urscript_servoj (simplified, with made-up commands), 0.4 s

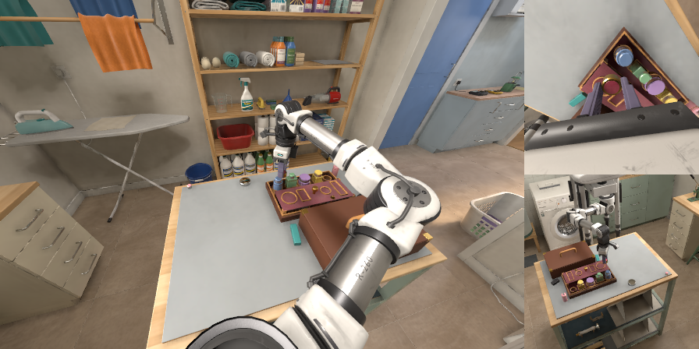R joints 69 102 -82 87 -78 98 -36, 745 -233 161, 1 1 -100, 81 -58 0, 33. Torso joints 615. Base. Camera 253 -22 568, 76 -20 -62, -26 -97 0
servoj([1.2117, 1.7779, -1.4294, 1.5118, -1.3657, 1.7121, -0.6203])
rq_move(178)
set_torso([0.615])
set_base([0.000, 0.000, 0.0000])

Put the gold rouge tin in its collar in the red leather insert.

servoj([1.3267, 1.7677, -1.4374, 1.3940, -1.3948, 1.7273, -0.8282])
rq_move(204)
set_base([0.000, 0.000, -0.0001])
